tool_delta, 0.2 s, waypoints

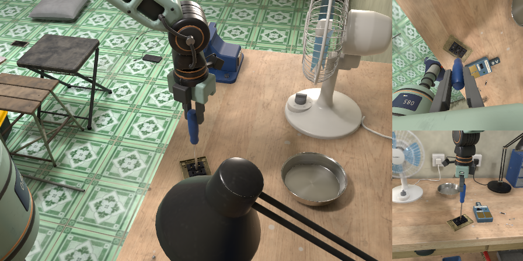R -35 592 647, 0 100 0, 85 0 -53, 19. Camera 775, -4 69 72, 100 5 0

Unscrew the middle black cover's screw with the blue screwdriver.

R501499501500500500481
